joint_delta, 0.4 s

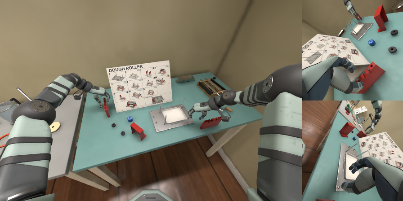R joints 130 14 -25 92 -55 -27 -65, 506 -263 961, 1 -1 -100, 36 93 0, 36, tips 12 15 105, 20 64 105, 5 64 105, -8 34 55. L joints 103 28 39 36 18 -68 -105, 641 295 968, 0 0 -100, -33 94 0, 37, tips 13 -15 104, 20 -64 105, 5 -64 105, -8 -34 56. Torso joints 745. Base. Camera 137 -2 1480, 70 -1 -72, -2 -100 0

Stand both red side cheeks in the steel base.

R581516424606592647658501t500500500i500500500m500501500r501500500 L499500500499500500500501t500500500i500500500m500500500r500501500 B500500500
